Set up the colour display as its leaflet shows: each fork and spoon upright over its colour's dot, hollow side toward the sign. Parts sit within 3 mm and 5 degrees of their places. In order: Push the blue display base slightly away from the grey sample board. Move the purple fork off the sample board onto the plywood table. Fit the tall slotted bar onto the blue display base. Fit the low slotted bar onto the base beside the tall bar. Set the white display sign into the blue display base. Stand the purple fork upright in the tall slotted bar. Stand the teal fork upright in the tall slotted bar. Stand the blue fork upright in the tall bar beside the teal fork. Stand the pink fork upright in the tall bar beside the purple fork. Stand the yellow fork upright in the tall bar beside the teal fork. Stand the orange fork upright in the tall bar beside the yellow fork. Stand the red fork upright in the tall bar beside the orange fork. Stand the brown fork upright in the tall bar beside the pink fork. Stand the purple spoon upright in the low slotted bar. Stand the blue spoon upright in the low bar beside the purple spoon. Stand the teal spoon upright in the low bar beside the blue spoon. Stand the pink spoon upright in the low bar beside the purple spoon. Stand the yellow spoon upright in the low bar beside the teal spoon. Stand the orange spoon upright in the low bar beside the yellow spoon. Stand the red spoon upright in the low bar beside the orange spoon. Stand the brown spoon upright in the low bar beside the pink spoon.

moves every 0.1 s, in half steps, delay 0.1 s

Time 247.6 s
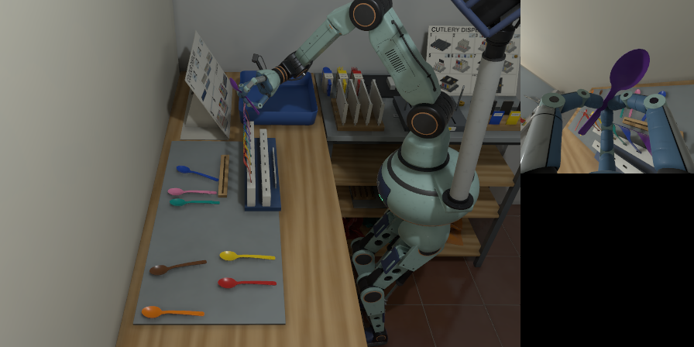C541 R489710591423512437481590540008t500485632i508505632m491505632e581636597

R553540508544530547500
R544546508554532539500
R536552509560532529500
R533558509564532522500
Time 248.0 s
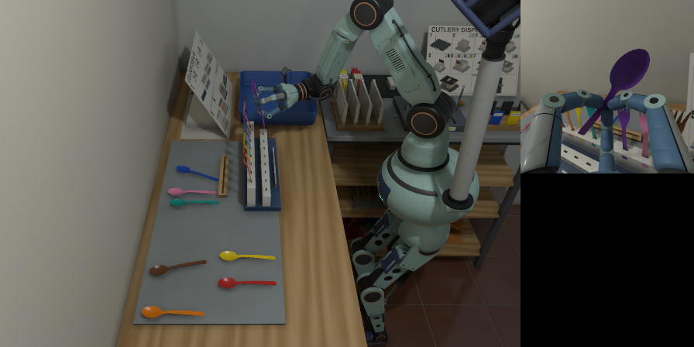C541 R499718594408503460470561574008t500485632i508505632m491505632e582636597

R530560509568530515500
R526562508568526506500
R517564505558520499500
R504560504544514497500
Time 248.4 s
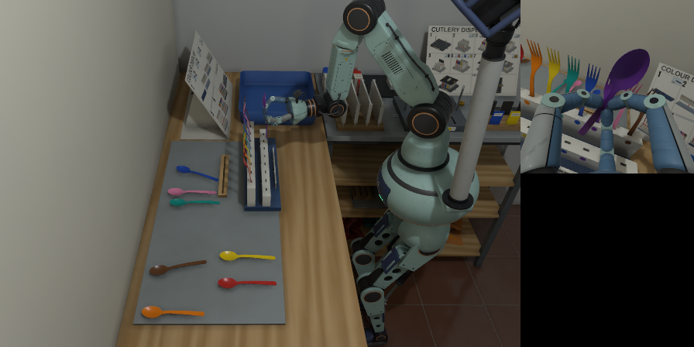C541 R505732596402509483485515598008t500485632i508505632m491505632e577640597

R492548500527508498500
R482536499513504498500
R486520498i499495498m501496498
R494508500
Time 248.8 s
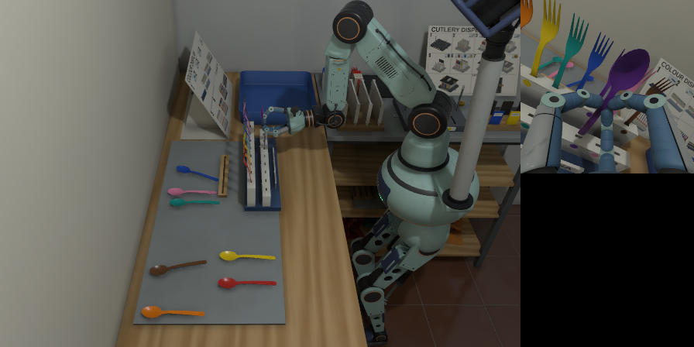C541 R503742597401513491491498600008t500485632i508505632m491505632e570646596

hold
hold
hold
R501502499
R501506501
